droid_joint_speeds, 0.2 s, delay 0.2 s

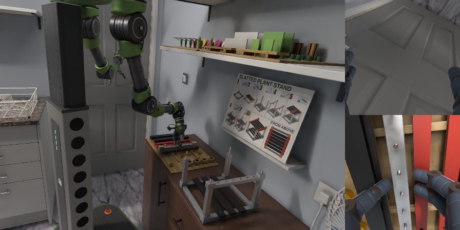R joints -14 13 67 -33 -103 -58, 501 -173 841, 0 1 -100, 33 95 0, 30, tips 0 -24 146, 12 23 147, -12 23 146. L joints 41 36 76 -30 -114 -46, 531 686 1110, 33 34 -88, -94 6 -33, 126, tips 0 75 145, 12 -74 147, -12 -74 147. Torso joints 771. Base. Camera -440 -1066 1471, 66 68 -32, 73 -67 8

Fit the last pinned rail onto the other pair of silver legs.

[0.05, -0.05, 0.08, -0.02, 0.01, -0.06, 0.76, 0.000, 0.000, 0.000, 0.000, 0.000, 0.000, 0.000, 0.000, 0.000, 0.00, 0.00, 0.00, 0.00, 0.00, 0.00, 0.00, 0.000, 0.000, 0.000, 0.000, 0.000, 0.000, 0.000, 0.000, 0.000, 0.000, 0.000, 0.000, 0.00]
